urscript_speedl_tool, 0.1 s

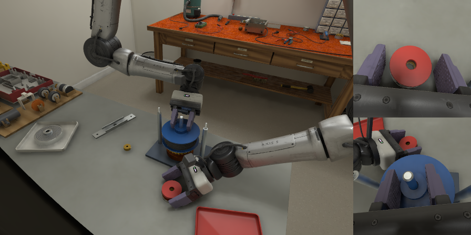R 23 402 492, -23 47 -85, -97 0 26, 39. L -2 509 337, -85 47 -23, -26 0 97, 74. Base. Camera 531, 1 61 79, 100 -2 0

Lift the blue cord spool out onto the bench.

speedl(in_tool([0.000, 0.000, 0.000, -0.02, 0.02, -0.03]), a=5) # right
rq_move(176) # right
speedl(in_tool([0.000, 0.000, 0.000, 0.00, 0.00, 0.00]), a=5) # left
rq_move(46) # left
set_base([0.000, 0.000, 0.00])
